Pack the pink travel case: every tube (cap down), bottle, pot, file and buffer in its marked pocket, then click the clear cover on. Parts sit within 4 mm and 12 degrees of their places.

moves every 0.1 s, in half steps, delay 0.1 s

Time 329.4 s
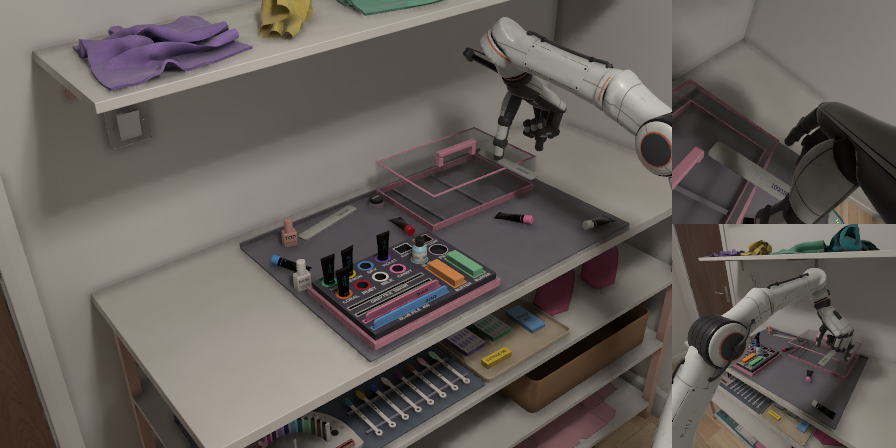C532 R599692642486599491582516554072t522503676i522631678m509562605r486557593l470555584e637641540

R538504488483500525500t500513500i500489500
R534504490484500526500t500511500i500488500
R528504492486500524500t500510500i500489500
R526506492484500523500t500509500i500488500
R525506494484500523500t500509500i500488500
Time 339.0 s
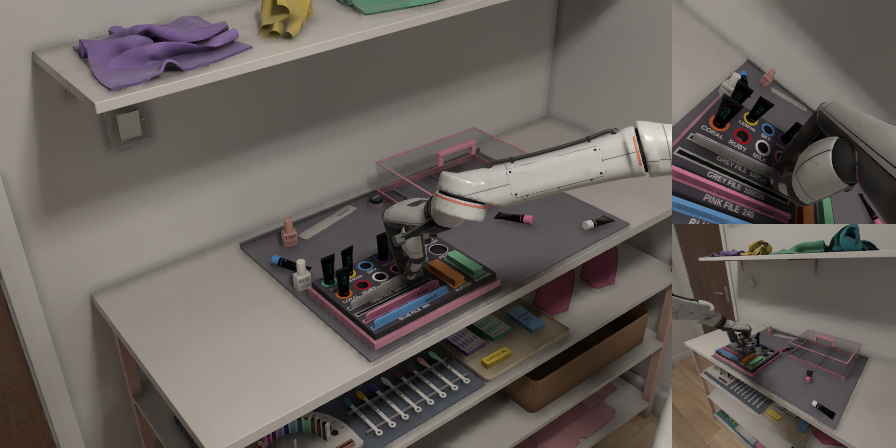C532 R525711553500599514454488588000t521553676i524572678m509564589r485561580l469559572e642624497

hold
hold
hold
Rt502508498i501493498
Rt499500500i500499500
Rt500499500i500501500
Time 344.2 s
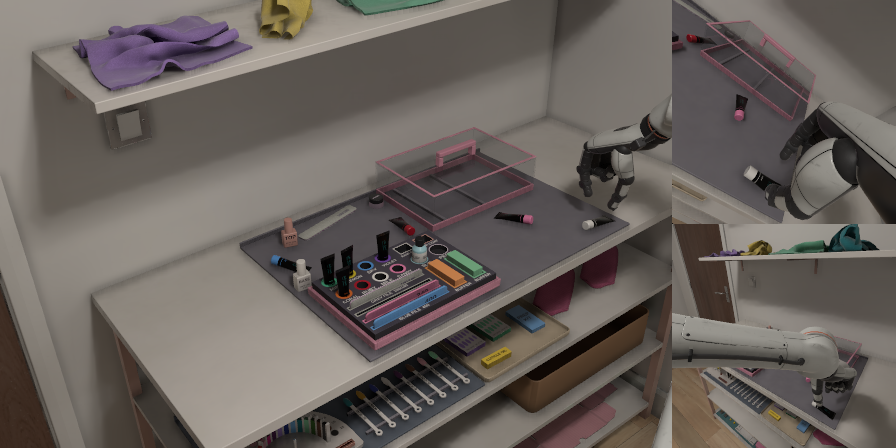C532 R637708610498600503444497583026t521534677i521599678m509562605r486557594l470555584e670620485

R499498497
R498500496
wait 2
R500498500
hold
R496508495
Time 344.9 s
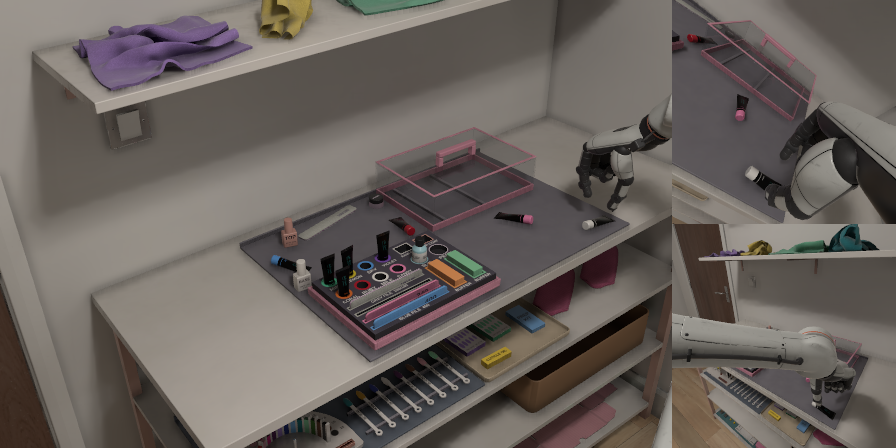C532 R636708610498600503444497583026t521534677i521599678m509562605r486557594l470555584e670620485

R488528486500502500500
R484544483500504500500
R489550487
R495546492500502500500
R498538496
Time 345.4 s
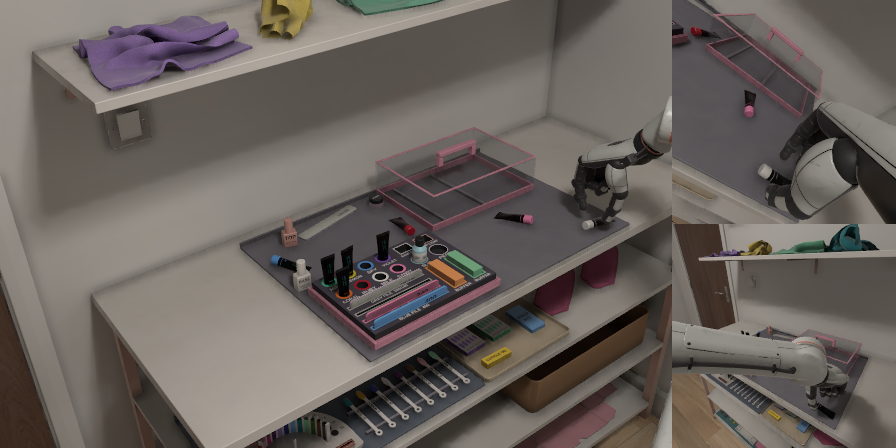C532 R634716607499600502445497584026t521534677i521599678m509562605r486557594l470555584e670620485

R500526500
hold
hold
hold
Rt499507500i500495500
hold
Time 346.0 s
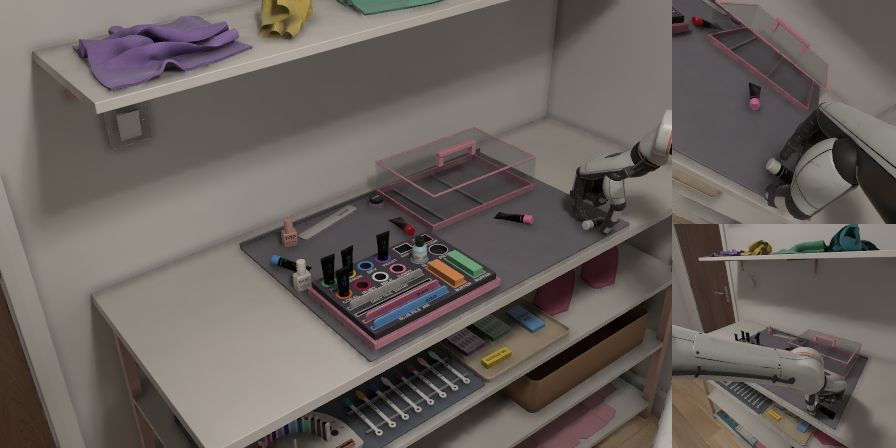C532 R634722607499600502446498584025t522534677i521599678m509562605r486557594l470555584e670619487

Rt500508500i500495500
Rt500507499i500494500
Rt500507499
R498504499i500494500
Rt500504500i501494500
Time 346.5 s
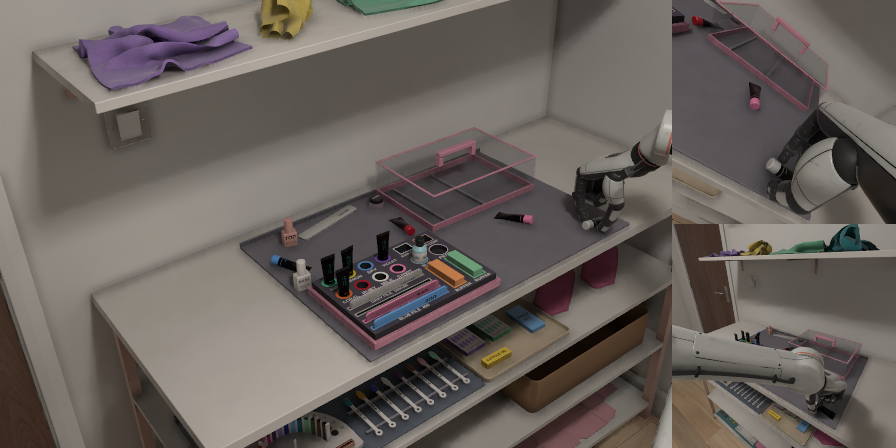C532 R634722607499600502446498584013t521542677i522591678m509561605r486557594l470555584e670619487

Rt500504500i500494500
Rt500505500i500494500
Rt500506500i500494500
Rt500506500
Rt501507498i501493498m500500499r500500499
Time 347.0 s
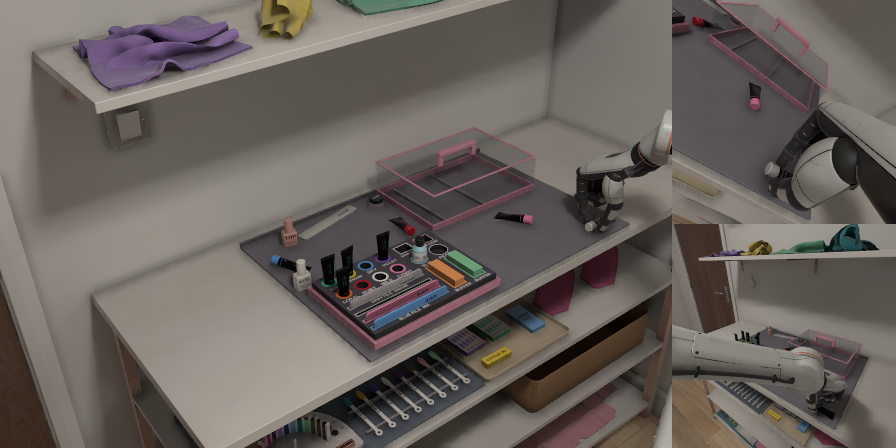C532 R634722607499600502446498584006t521545677i522583679m509561605r486557594l470555584e670619486

Rt501515495i502486495m500500496r500500496l501501497
Rt502522493i504479492m500500495l501501496
Rt502522493i503481492m500500495r500500496
Rt502522493i503480492m500500495r500500496l501501496
Ri503480493m500500496r500501496
Rm500500496r500501496l500501497
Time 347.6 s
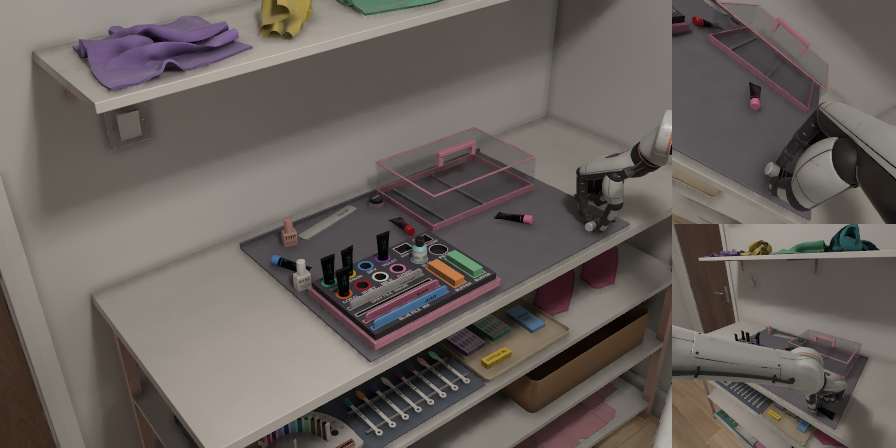C532 R634722607499600502446498584004t521546677i523581678m509562599r486557588l470556580e670620486

Rm500500496r500501496l500501497
R500494500
R500478500m500500496r500501496l500501497
R487464502500504500500
R463462503500516500500m500501497r500501497l500501498
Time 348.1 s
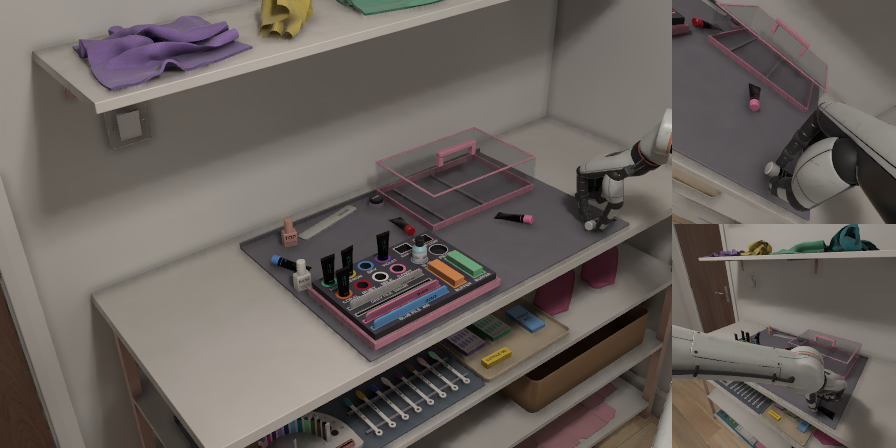C532 R634720607499600502446497584004t521546677i522582679m509562593r486558583l470558575e670620486

R444464504500524500500m500501498r499502498
R439466505500524500500
R438470507500526500500
R439478505500526500500
R436478506502526501500
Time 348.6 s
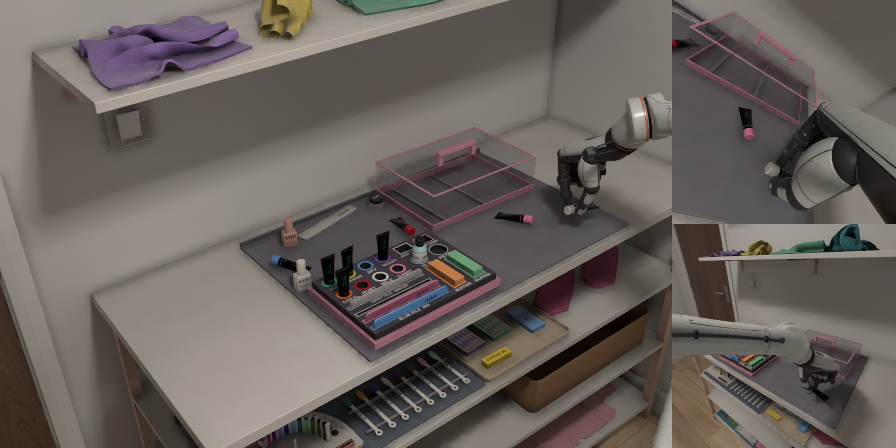C532 R620711609499600502464498593005t521546677i522582679m510563590r486560580l469559573e672620485

R429474506502530501500
R423472507500534500500
R413470508500538500500
R405466510500540500500
R399466512500542500500
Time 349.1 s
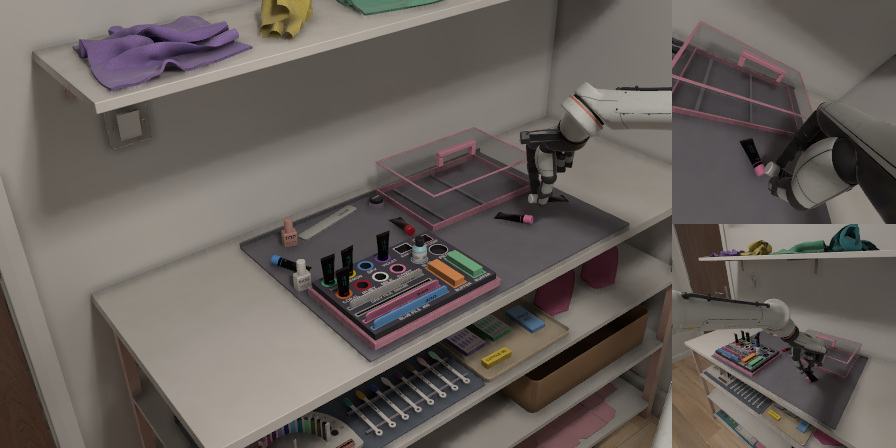C532 R600704611500600503494497600005t521546677i522582679m510563590r485560580l469559573e667620495

R397470515500540500500
R396474517500538500500
R397478520498536499500
R402484523497532501500
R413492524497526501500
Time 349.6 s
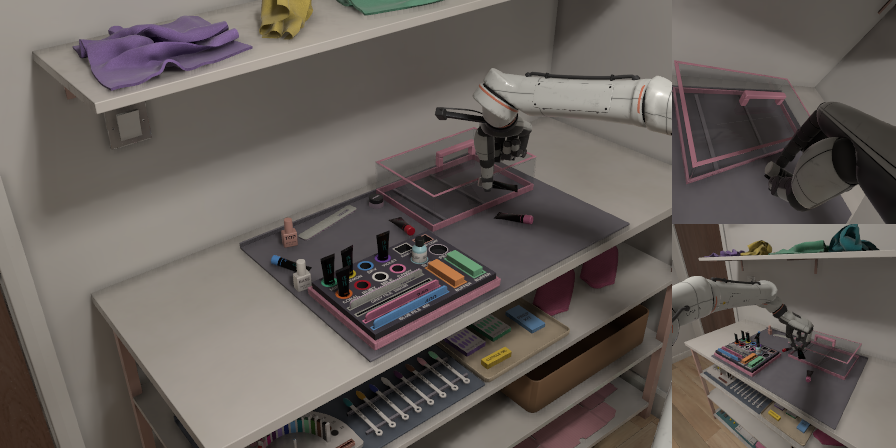C532 R572695615501600503531496595005t521546677i522582679m510563590r485560580l469559573e644626513

R420496524499522502500
R428502522500518500500
R438508518500516500500
R457518514499512502500
R479528508499506502500
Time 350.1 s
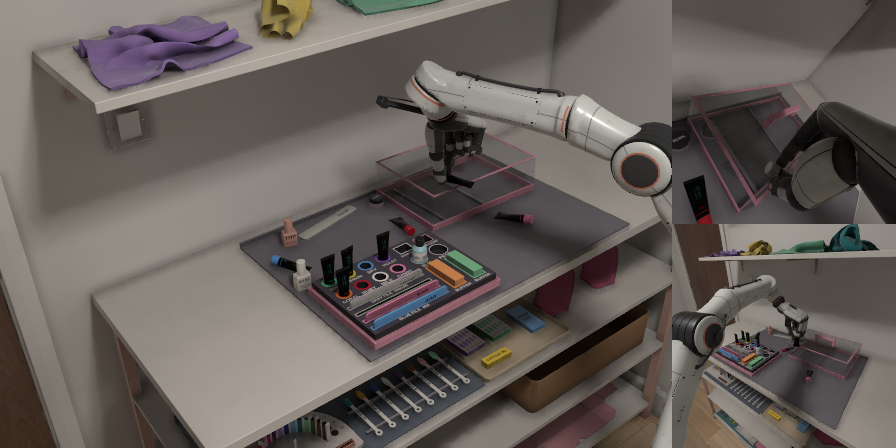C532 R551694621502600503551496586005t521546677i522582679m510563590r485560580l469559573e620644527

R497524505
R502512501
hold
hold
Rt502520494i503480493m500501499r500501499
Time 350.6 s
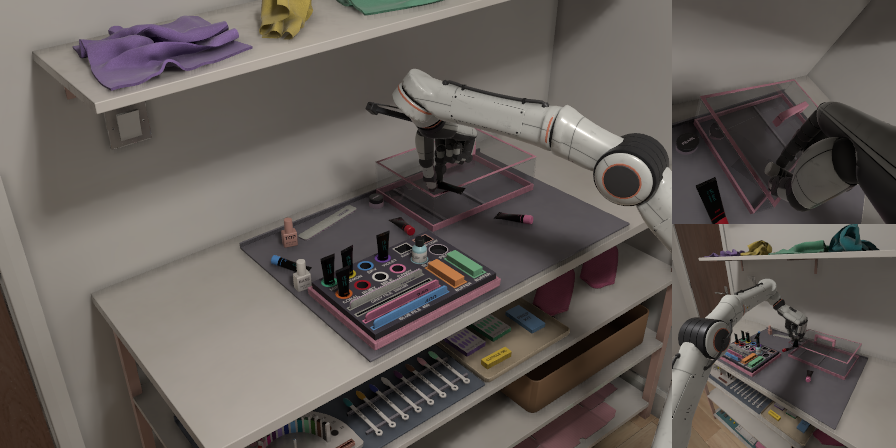C532 R548699622501600503553497585005t521546677i522582679m510563590r485560580l469559573e617648529

Rt501510498i502490497r500501500
Rt500499500i500501500m500499500r500499500
Rm500499501r500499500
Rt500499500i500502500
Rt500498500i500502500
Rt500497500i499503500
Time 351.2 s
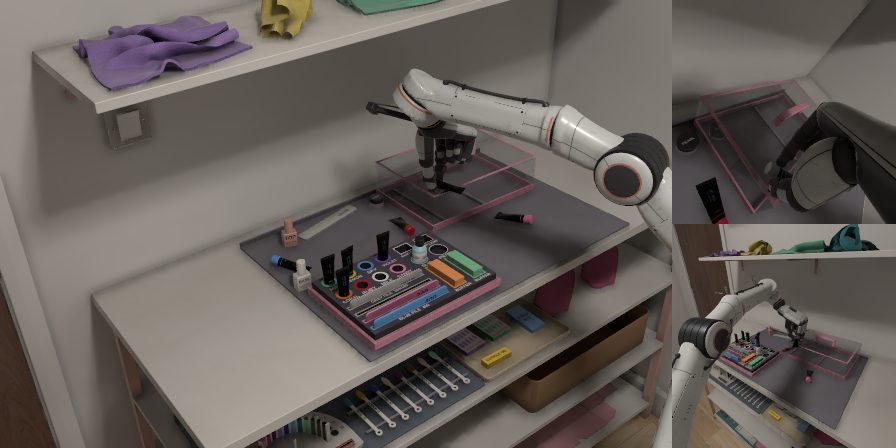C532 R548699622501600503553497585008t521544677i522584679m510563590r486559580l469559573e617648529

Rt500490500i498511499m500498504r500498503l500500503
Rt500488500i499511499m500496506r500498509l500499505
Rt500488500i499507500m499499509l502496506
Rt500490500i500502500m499500506l501497507
Rt500492500m499500505r500500503l500500504
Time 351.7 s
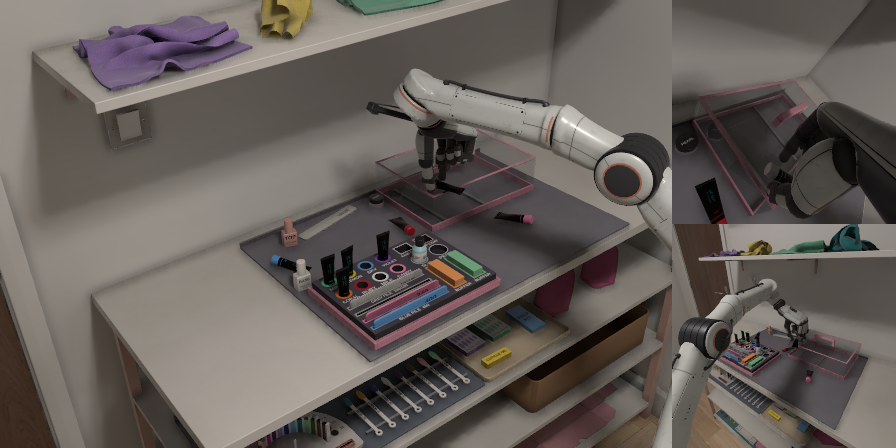C532 R548699623501600503553497585019t521537676i521595678m510560597r486557587l469557578e617648529

Rm500500503r500500503l500500504
R505482496497502501500t500495501i500499500m500500503r500500503
R512454491495506501500m500501503r500500503
R540450477487520511500t501502501m500501503l501500501
R574474458472538523500t501507500
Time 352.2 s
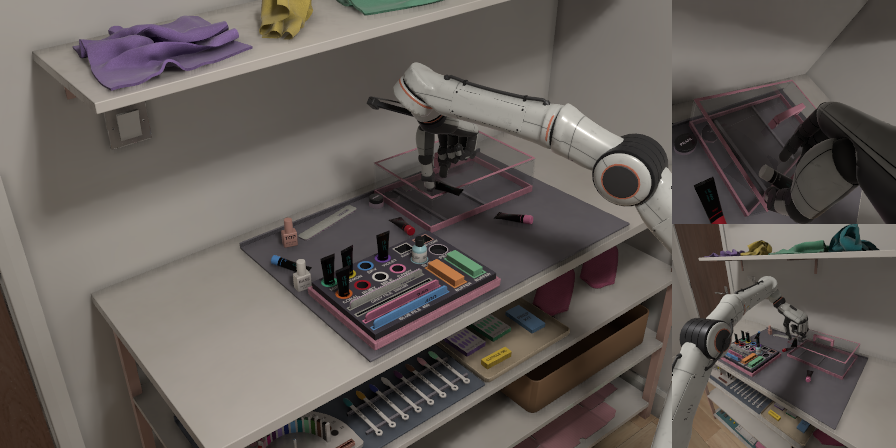C532 R549695622501600501555499584027t521529676i522596678m509560602r486557592l469556584e616649530

R584496457465550530500t500508500m500501502r500500501
R570504465465554535500
R548512478467554539500
R531514488472552542500t500501500
R520516494479552543500
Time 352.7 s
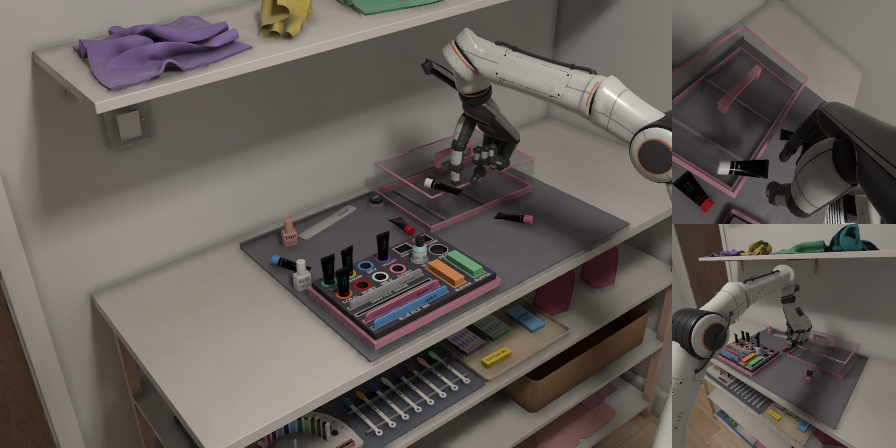C532 R563693611466592481579538548020t521537677i522595678m509561605r486557594l470556584e632637529

R518516494482554545500
R516518493487554548500
R515518490493554550500
R514518488499554548500
R512518488503552546500
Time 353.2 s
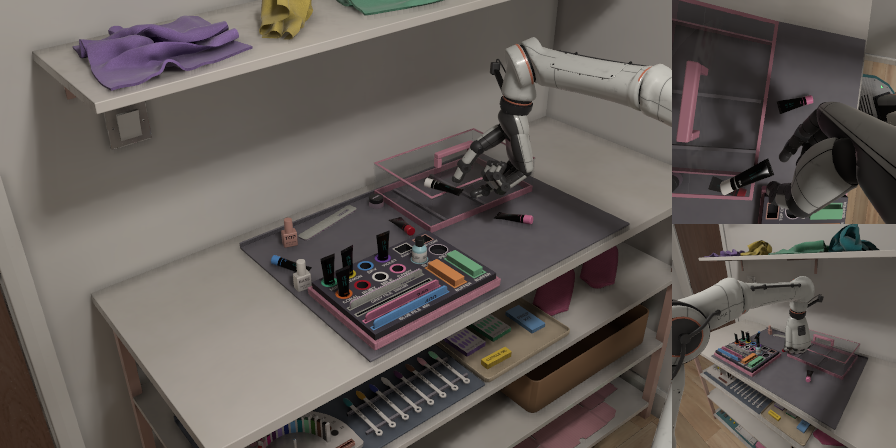C532 R564698611424565497565576503019t521538677i522595678m509561605r486557594l470556584e649627521

R508518486508550545500
R508518486512550542500
R508518486512546538500
R506516490512540531500
R505512491512530523500
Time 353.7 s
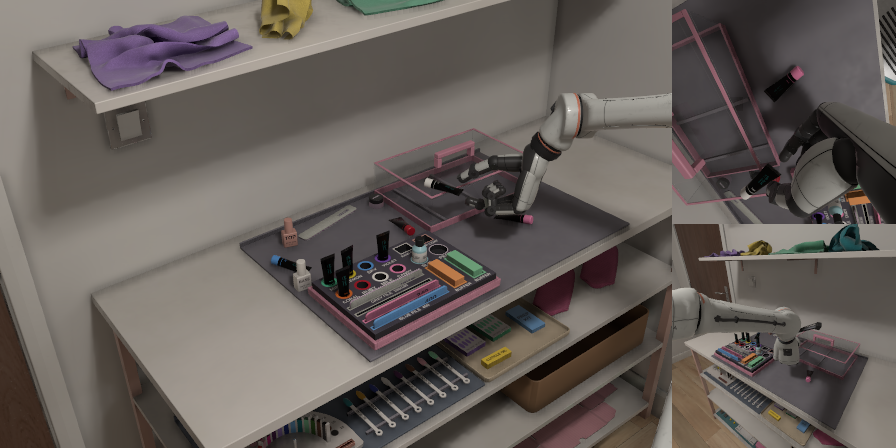C532 R565701610413529539526596489019t521538677i522595678m509561605r486557594l470556584e663620501

R504506493
R504502498501504503500
hold
hold
hold
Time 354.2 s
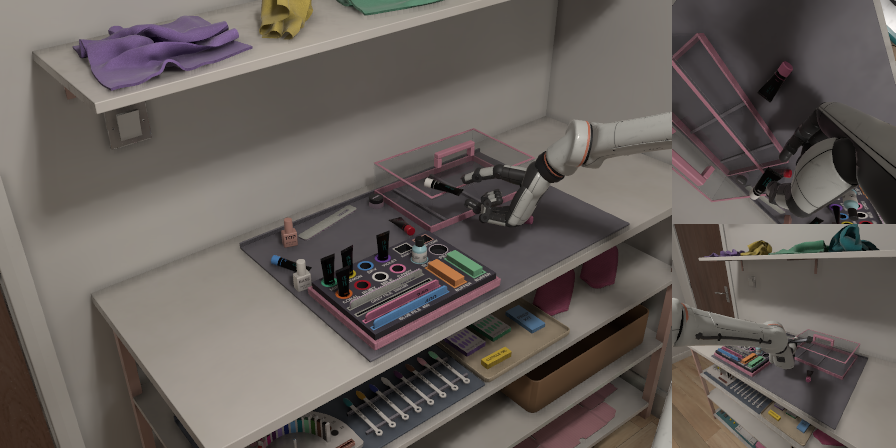C532 R565702610416517552514599491019t521538677i522595678m509561605r486557594l470556584e666620496

hold
R503498499
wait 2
R488500509501498498500t500501500i500498500
R473502518500496500500t500505500i500495500
R469502521500494500500i500494500
R474500517t500505500i500494500
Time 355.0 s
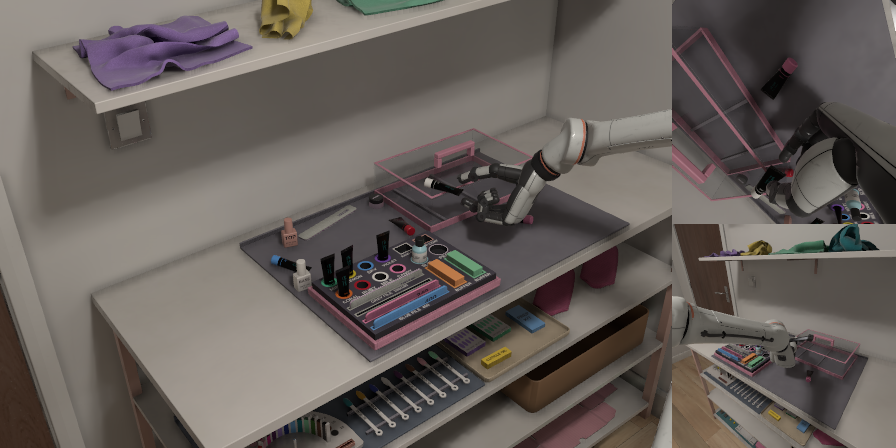C532 R563702612416517551515598491017t521539677i522594678m509561605r486557594l470556584e664620499

R485498510500496500500t500504500i500494500
Rt500504500i501494500
Rt500504500i501494500
Rt500504500i501493500
Rt500504500i501493500
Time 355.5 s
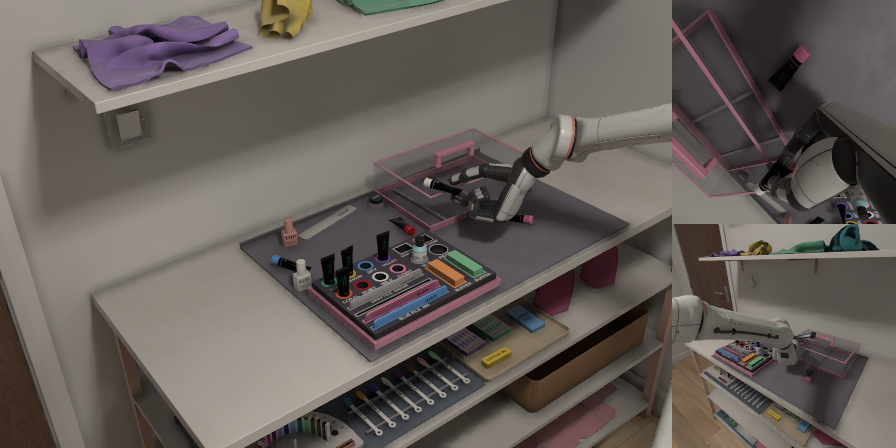C532 R559703614414518548515598491005t522546677i522585679m509562605r486557594l470556584e661621503

Rt500504500i501492499
Rt500504500i501491499
R499498502t500504500
Rt500504500
Rt500502500
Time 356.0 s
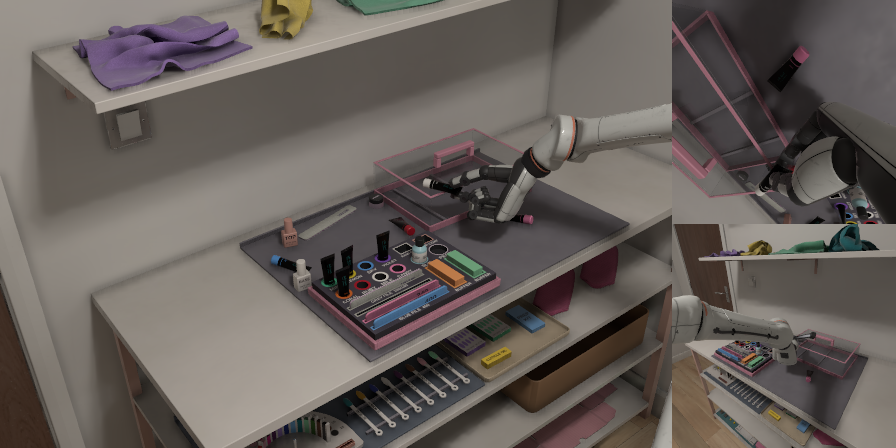C532 R559703614414518548516598491000t522552677i523578680m509562605r486557594l470556584e661621503

Rt500505498i502490497m500500499r500500499l500500499
Rt500510496i502485495m500500496r500500496l500500496
R499494502t501514495i504480493m500499495l501500496
R499480502i503482493m500500495r500500496l501501496
R499462497502498501500m500500495r500500496l501501496
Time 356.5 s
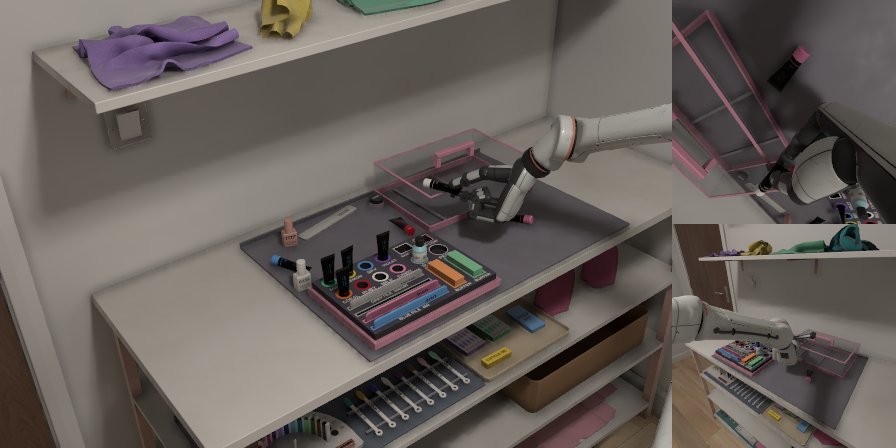C532 R559703614414518548516598491000t522554676i523576679m509561602r486557590l470556581e661621503

R494448480501480494500i502483494m500500496r500500496
R487444459501460487500t501512496i503486495m500500496r500501496l500501497
R481450442502446480500t501514496i503484495m500500496r500501496l500501497
R475458433505436477500t501515495i503484494m500500496r500501496l500501497
R471466431507434476500m500500496r499501496l500501497
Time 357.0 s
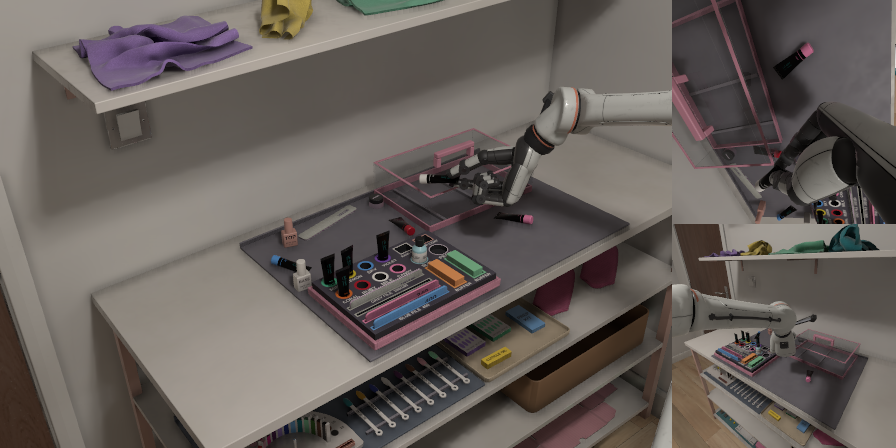C532 R556691605407526526526597497000t522553676i524575679m509561595r486558584l470558576e663620501

R469470435509434477500m500501497r499501497
R466476440510434476500
R460480446514436473500m500502498r500502499l500501499
R457488451517438473500
R456494457521440473500
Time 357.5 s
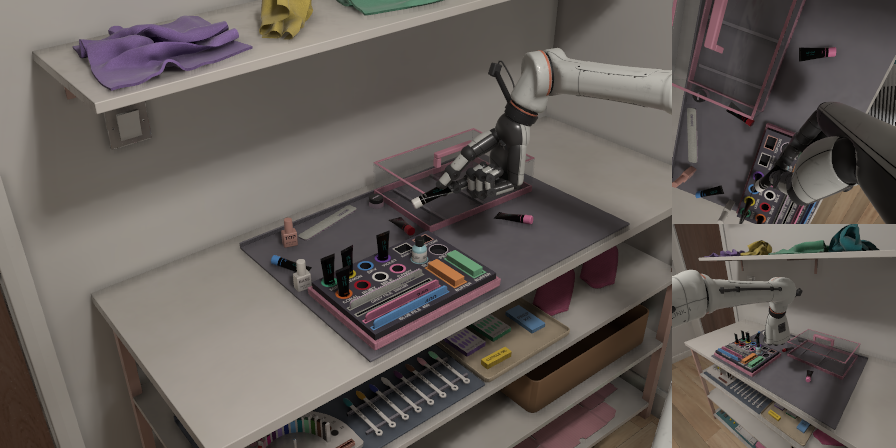C532 R548685585416548474542587527000t522554676i524575679m509563590r486559580l469559573e655622508

R455500466525442473500r499502499
R454504468529444475500
R453506469532446477500
R451508468535448481500
R454508468536450487500
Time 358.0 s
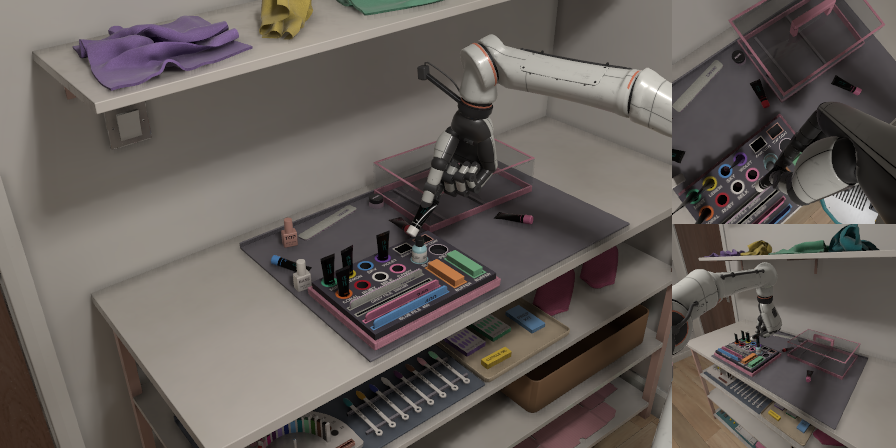C532 R538687575453575454536564568000t522554676i524575679m509564589r485561579l469560572e640628514

R457508467538450491500
R460508466541450494500
R460510466540450499500
R461508465539450505500t502515495
R463510464539452509500
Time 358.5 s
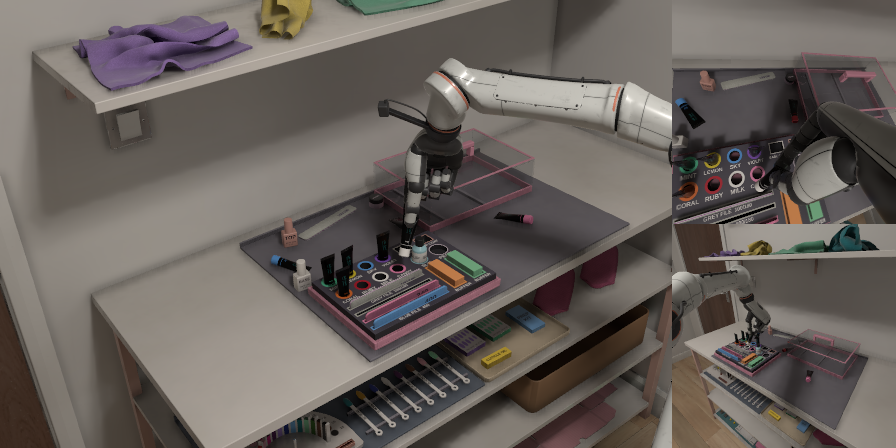C532 R527691568481593469500531595000t522554676i524575679m509564589r485561579l469560572e636628508

R467510466538452514500
R469510467538452518500
R476508474529462518500
R485506479518474516500
R493504489510486511500
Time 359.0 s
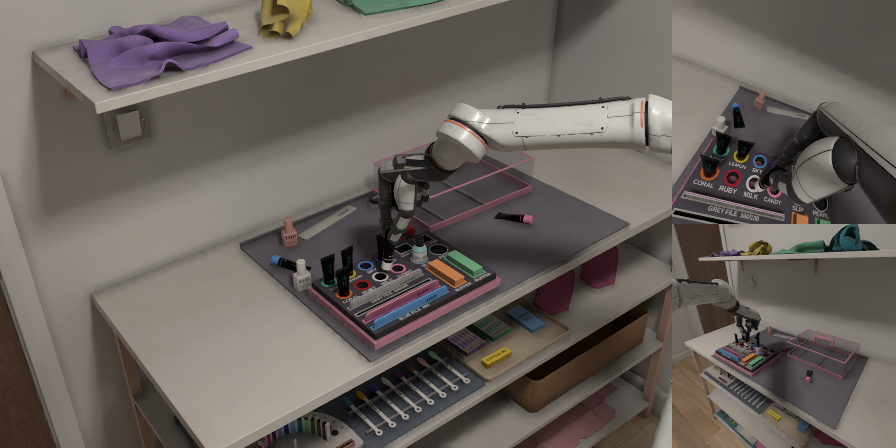C532 R518694560481598494456497590000t522554676i524575679m509564589r485561579l469560572e645623500

hold
Rt502513496i501487496
Rt502509497i501492497
R502498501499500502500t502507498i501493498
Ri501494498m500500501
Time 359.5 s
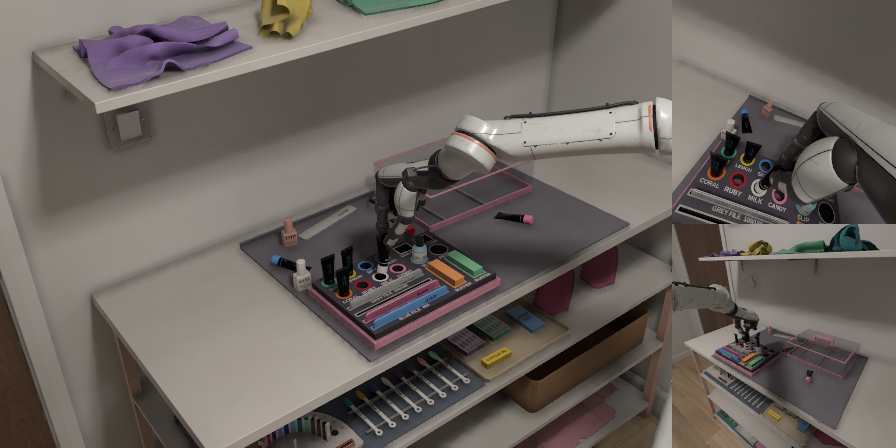C532 R516695559477597497451491587000t522553677i523574679m509564589r485561579l469560572e648623499

R503502499t501510497r500500501l501499501
R501510498502502501500i500496499
R498514499504502500500
R500512500
R502506501501500498500
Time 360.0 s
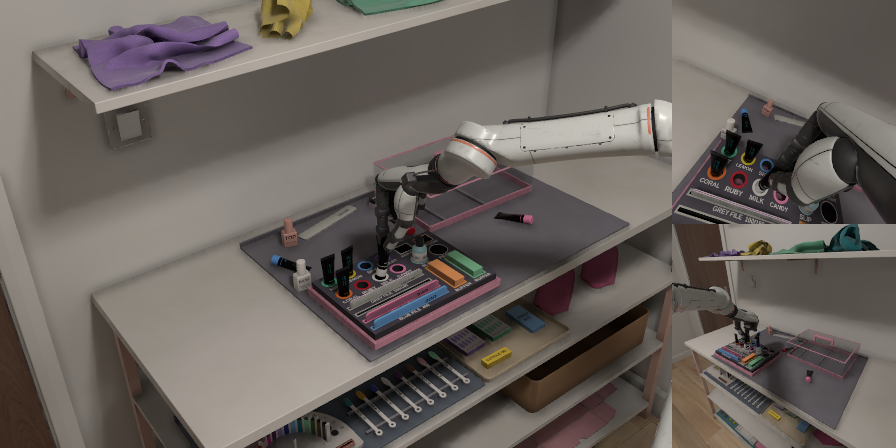C532 R516697559476597499452489587000t523552677i523574679m509564590r486561580l469559573e647623499

R502504501502500497500
R500504500506500494500
R497504498509500489500
R493502496509500485500
R489504491509500485500t501511497i501493498
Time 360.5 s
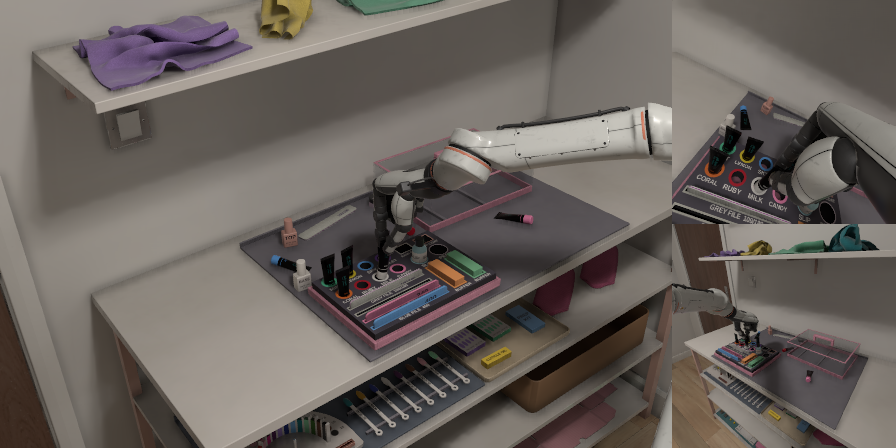C532 R515698559481598503451488586000t523552677i523574679m509564590r486561580l469559573e645623499

R487508490511500486500t501512497i501491497r500500499
R487510487512500484500t502513496i502489496m500500499l500500499
R490514489508500486500t501514496i502487496
R497518493t502514495i503484494
R502524497i503482494
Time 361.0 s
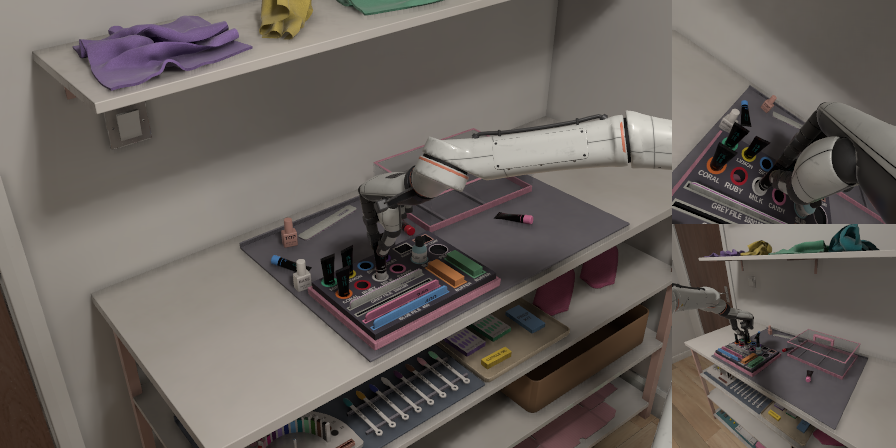C532 R512699557494599512449487585000t523555676i523576679m509564589r486561580l468559572e637626499

R503524499
R503522499t502513496
hold
hold
hold
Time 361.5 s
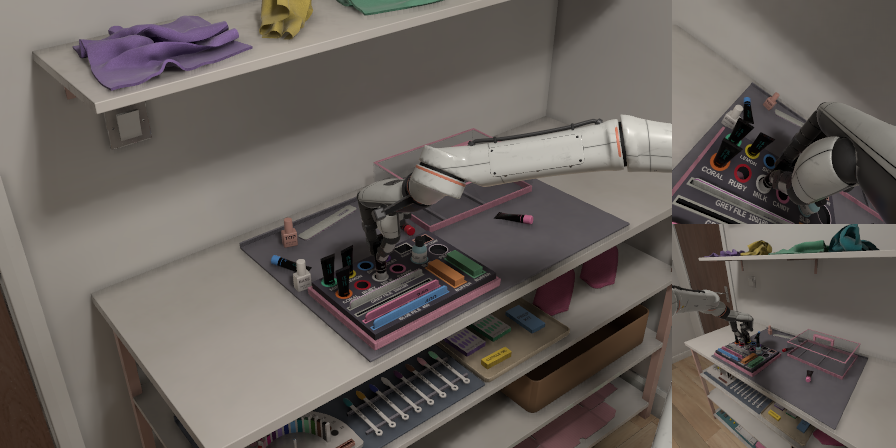C532 R512702557495599512449487585000t523554676i523579680m509564589r486561580l468559572e636627499

R504494500497500501500
R508480502495500504500
R514468508492500514500t501513496i503483494r500501499
R519464511487500522500t500509497i502488496
R522466513484500523500t501508498i502489497
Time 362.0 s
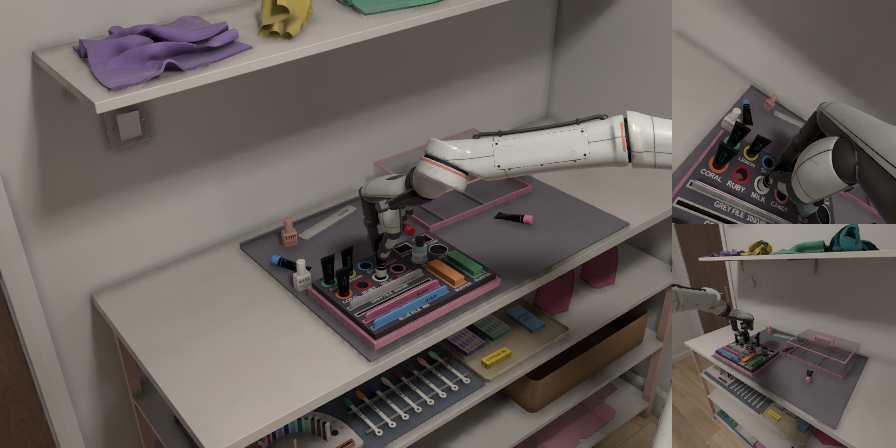C532 R513699557491599509450488586000t523553677i523577679m509564589r486561580l468559572e639625499

R521474512485500521500t501510497i502488496
R512484507490500513500t501512496i502486495
R506492501t501514495i502485495
Rt500513496i502487496
R503498499t500509498i501491497
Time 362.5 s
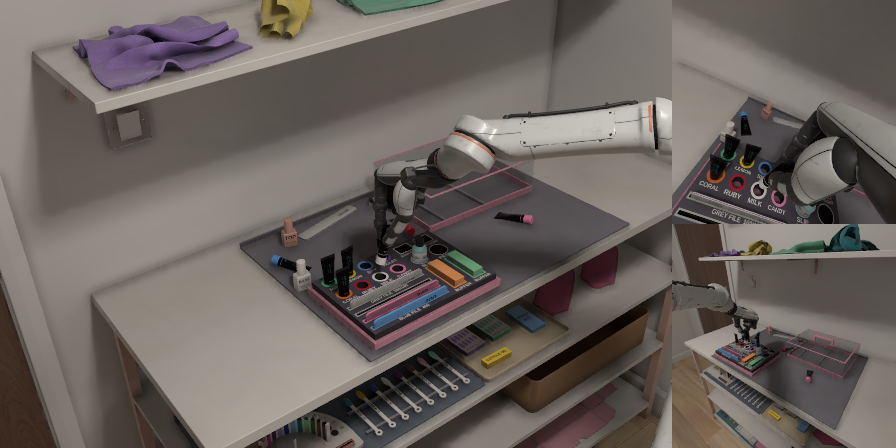C532 R516693559477597499451490587000t523552677i523577679m509564589r486561579l468559572e647623499

Rt500508498
Ri502490497m500500501r500500501l501500501
R501506498503500499500
R499518495508502498500
R495528492511504497500
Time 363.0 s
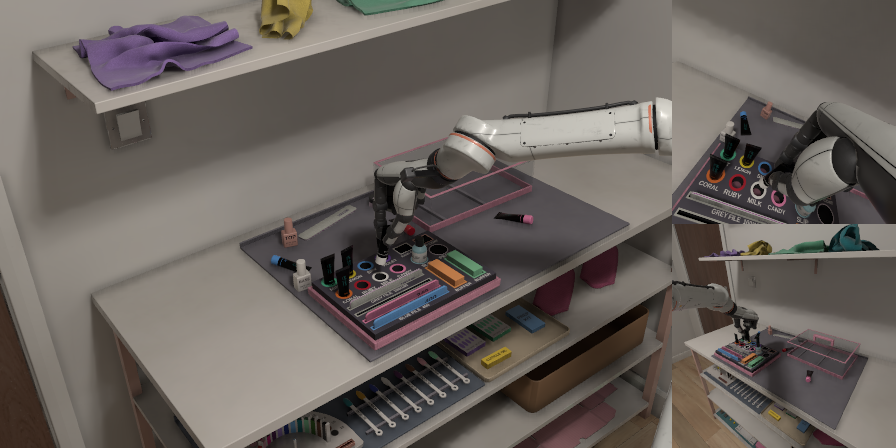C532 R516694559477597499451489587000t522552677i523577679m509564590r486561580l469559573e647623499

R494530491511504497500t500510497i501489497
R497526493509502496500t500509497i501490497
R501518498
R502510501501500498500
R502504501502500497500
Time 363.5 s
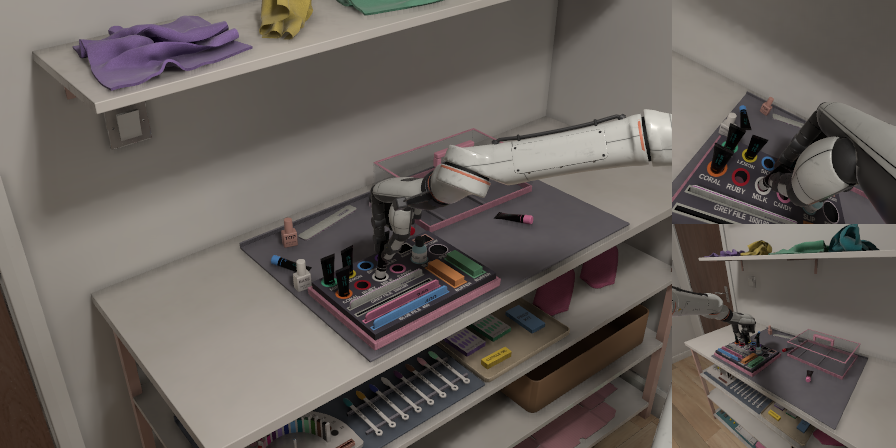C532 R514701558480598508453483587000t522550677i523575679m509564590r486561580l469559573e644623498

R500502500504500493500t501512497i501494498
R498504499507500488500
R497506498510500487500
R491502495511500486500
R489504491512500484500
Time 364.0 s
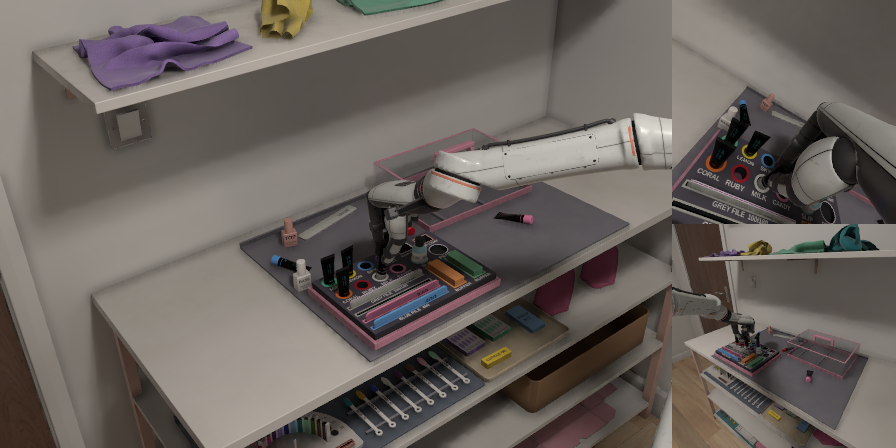C532 R514703558487598513452483586000t522549677i523574679m509564590r486561580l469559573e640625498

R489506491511500486500t501514496
R492508490509500489500
R496508495t501513496
R499512497501500498500
R503512499
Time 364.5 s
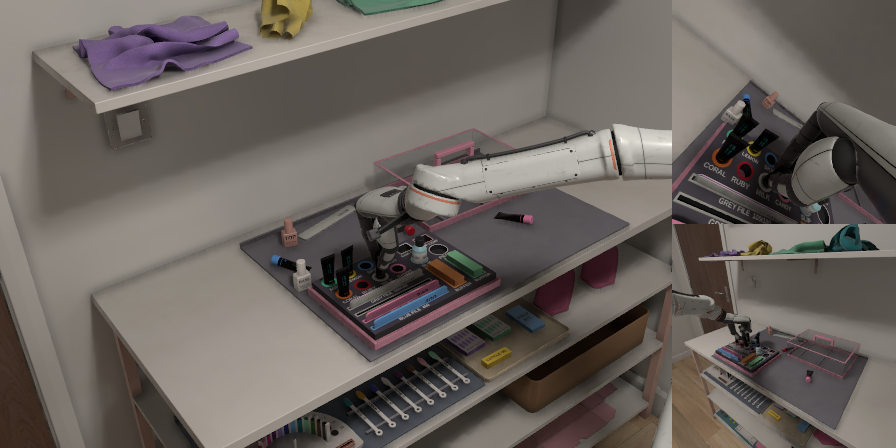C532 R512705556498598521450481584000t522550677i523574679m509564590r486561580l469559573e633628498

R503510499
hold
hold
Rt501509498i501496499
Rt500503499i500499500
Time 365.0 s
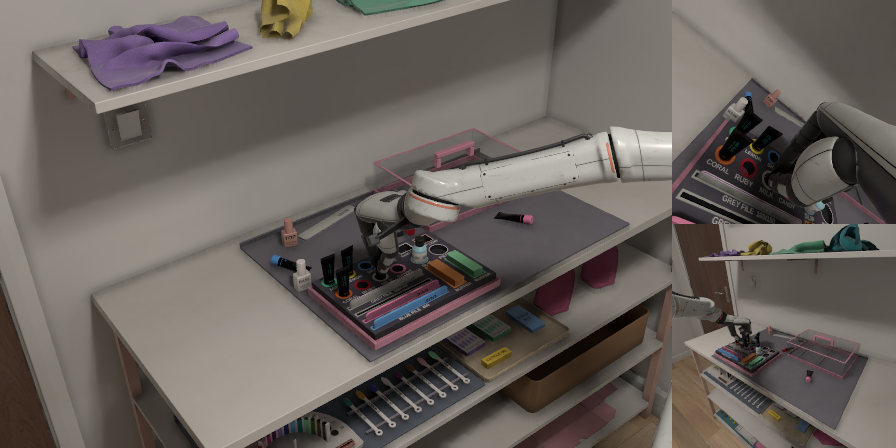C532 R512707556499598521450481584000t522550677i523574679m509564590r486561580l469559573e633628498

Rt500499500i500501500
Rt500499500i500501500
Rt500498500i500502501
Rt500498500
Rt500495499i498508500m500499502r500499502l500499502
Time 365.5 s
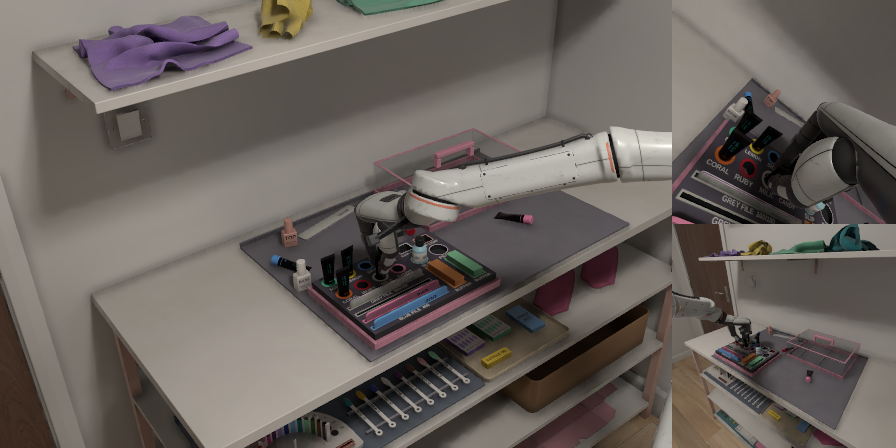C532 R512707556499598521450481584002t522547677i523577679m509564590r486561580l469559573e632628498

Rt500496499i498511499m500499508l501498505
Rt500499499i499507499m500499504r500496506l500498504
Rt500503500m500499509r500496506l502497505
Rt500505500i500499500m500499507r500499504l502497505
Rt500505500m500500507r500500503
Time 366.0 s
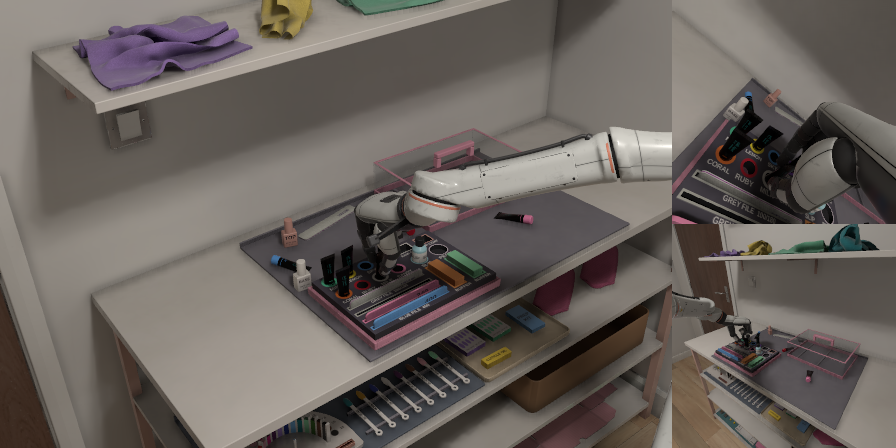C532 R512707556499598521450481584007t522545676i522585678m509562599r486557587l470555579e632628498

Rr500500503l500500503
Rm499500503r500499504
Rl500501502
Rr500500503
R502494501l500501502
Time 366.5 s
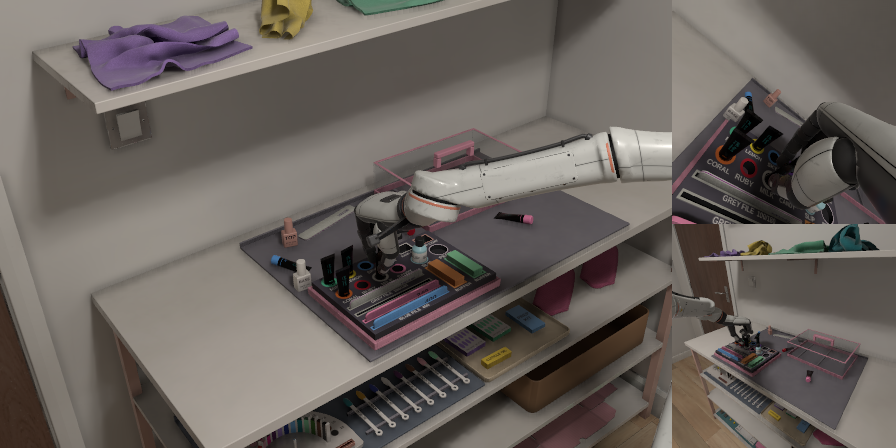C532 R512707556499598521450481584002t522549676i522584678m509562605r486557592l470555583e632628498

R502476501
R504456500
R504448500
R503456499
R503474499
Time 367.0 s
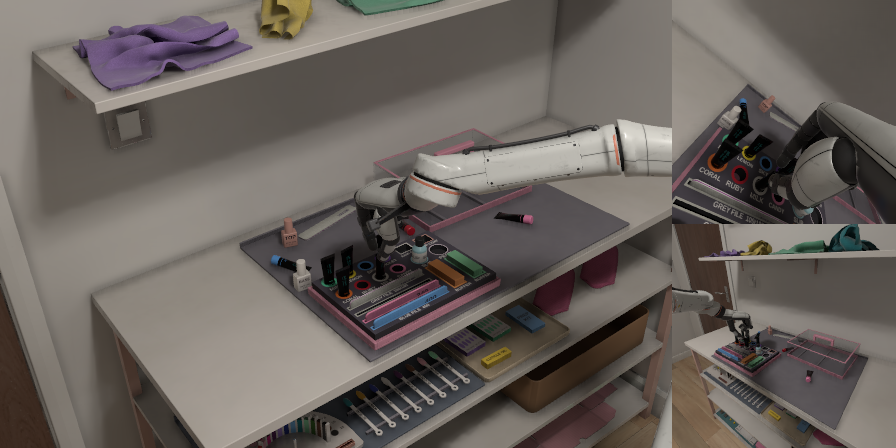C532 R512699556499598521450481584002t522549676i522584678m508562606r486557594l469556585e634627498

hold
R502498501
hold
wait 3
R504496500
hold
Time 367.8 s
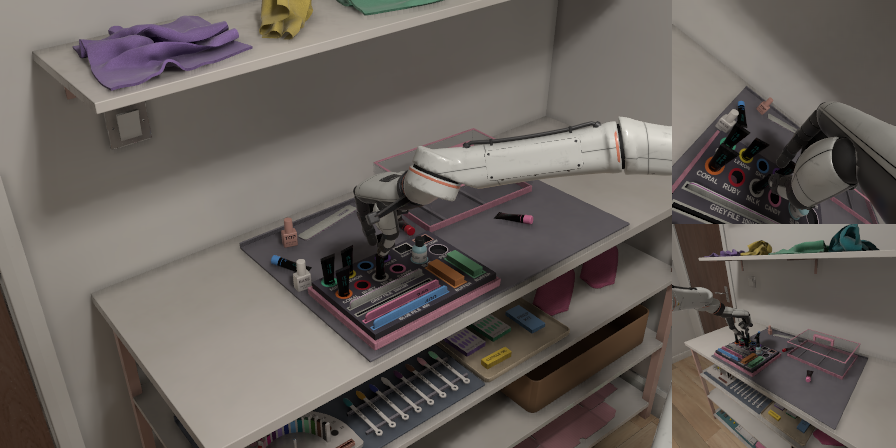C532 R512697556499598521450481584002t522549676i522584678m508562606r486557594l469556585e634627498

hold
hold
R502520501t500497500i500503500
R502542501t499495500i499504500
R503550499
